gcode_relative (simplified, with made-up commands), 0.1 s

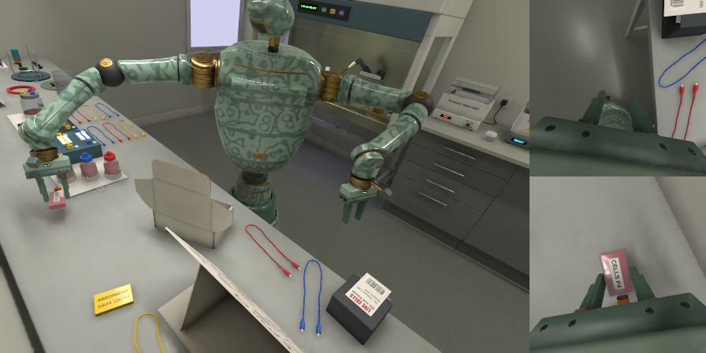R 403 -652 75, 27 14 -95, 48 -88 0, 44. L 463 295 133, 12 6 -99, 38 -93 -1, 43. Base. Camera 1132 -90 705, -83 10 -55, 3 99 13

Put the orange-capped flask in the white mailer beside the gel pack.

T1 G91 G1 X-6.0 Y23.9 Z4.8 A-0.1 B0.1 C-2.9 S40.9
